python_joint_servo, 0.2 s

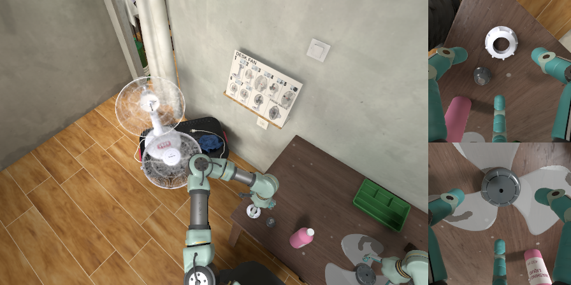R joints 77 46 -67 91 127 -129 -49, 535 -296 853, 0 0 -100, -75 66 0, 99, tips 0 -58 147, 50 29 147, -50 29 147. L joints 107 47 -116 115 120 -86 -24, 448 238 835, 0 -1 -100, 40 91 0, 91, tips 0 54 147, 47 -27 147, -46 -27 147. Torso joints 260. Base. Camera 37 161 1949, 41 35 -84, 65 -76 0
right.servo_j([1.337, 0.799, -1.171, 1.597, 2.219, -2.254, -0.861])
right.gripper.move(0.099)
right.move_thumb(0.000, -0.058, 0.147)
right.move_index(0.050, 0.029, 0.147)
right.move_middle(-0.050, 0.029, 0.147)
left.servo_j([1.866, 0.826, -2.023, 2.006, 2.092, -1.509, -0.424])
left.gripper.move(0.091)
left.move_thumb(0.000, 0.054, 0.147)
left.move_index(0.047, -0.027, 0.147)
left.move_middle(-0.046, -0.027, 0.147)
torso.move(0.260)
base.move(0.000, 0.000, 0.000)

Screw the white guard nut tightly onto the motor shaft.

right.servo_j([1.241, 0.787, -1.137, 1.591, 2.112, -2.196, -0.922])
left.servo_j([1.772, 0.819, -2.026, 1.987, 1.988, -1.454, -0.429])
left.gripper.move(0.092)
left.move_middle(-0.047, -0.027, 0.147)
